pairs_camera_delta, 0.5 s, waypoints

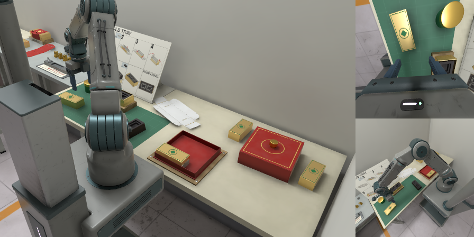R -428 -153 1385, -4 83 55, 62 -41 66, 76. Base. Camera 777, 3 -83 -56

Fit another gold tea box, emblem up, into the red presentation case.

position x=-82 y=+15 z=+37 rotation rx=+0.4 ry=-7.2 rz=-4.6 grip=+2 | base forward=+0 left=+0 turn_left=+0.0
